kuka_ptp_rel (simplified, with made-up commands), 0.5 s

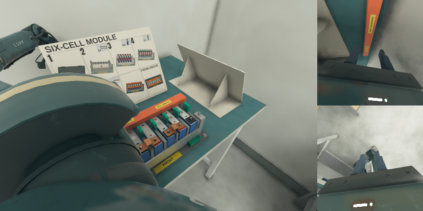R joints 122 73 -115 126 -79 89 -99, 350 -299 108, 0 0 -100, -50 -87 0, 29. L joints 86 126 -89 68 -67 63 -70, 133 798 99, 50 20 -84, 6 96 27, 53. Torso joints 331. Base. Head 55 42. Camera 77 68 425, 43 61 -67, 82 -57 0

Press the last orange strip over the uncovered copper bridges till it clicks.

L: PTP_REL {A1 3.04, A2 -1.45, A3 -5.99, A4 -2.37, A5 1.07, A6 -4.40, A7 -1.08}
